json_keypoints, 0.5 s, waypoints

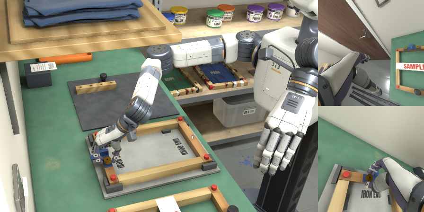R 698 -261 64, 0 0 -100, 77 -64 0, 26, tips 16 27 124, 24 68 125, 7 67 125, -9 40 58, -22 40 51. L 611 254 412, 0 0 -100, -97 -24 0, 96, tips 15 12 123, 21 -106 124, 4 -106 125, -13 -107 122, -28 -104 102. Base. Camera 1209 550 924, -56 -62 -56, -76 65 5
{"right": {"points": [698.1, -260.7, 184.4, 679.9, -246.3, 64.5, 715.4, -275.5, 64.4], "thumb": [15.5, 26.7, 124.5], "index": [23.9, 68.3, 125.3], "middle": [6.7, 67.1, 125.4], "ring": [-9.1, 40.2, 57.6], "little": [-21.9, 40.4, 51.4]}, "left": {"points": [610.7, 254.6, 532.0, 554.6, 240.6, 411.9, 667.4, 268.0, 412.1], "thumb": [15.1, 12.0, 123.1], "index": [21.1, -105.7, 124.2], "middle": [4.0, -106.2, 125.3], "ring": [-12.5, -106.9, 121.5], "little": [-28.1, -104.4, 102.2]}, "base": [0.0, 0.0, 0.000]}

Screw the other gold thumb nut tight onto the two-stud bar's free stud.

{"right": {"points": [698.0, -261.5, 184.1, 674.9, -267.7, 64.2, 720.1, -254.5, 64.1], "thumb": [15.8, 26.2, 124.5], "index": [23.9, 69.1, 125.3], "middle": [6.7, 67.6, 125.4], "ring": [-10.4, 40.1, 64.9], "little": [-21.6, 39.3, 58.2]}, "left": {"points": [611.3, 254.9, 531.6, 555.1, 240.9, 411.5, 667.8, 268.4, 411.7]}}
